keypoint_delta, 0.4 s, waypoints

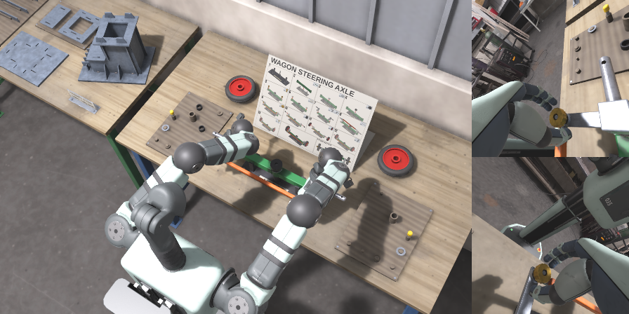R 62 1630 766, 1 100 5, -75 4 -65, 40, tips 12 13 104, 20 66 106, 5 66 106, -8 34 55. L -238 1627 966, 2 100 4, 99 -2 10, 40, tips 13 -13 105, 20 -65 106, 5 -66 106, -8 -34 55. Base. Camera 1743, -10 86 51, 99 11 0

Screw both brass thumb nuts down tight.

R500500500491500492509499507t500506500i500493500m500493500r500500499 L500500500488500498512500501t500494500i500507500m500507500r500500500 B500500500
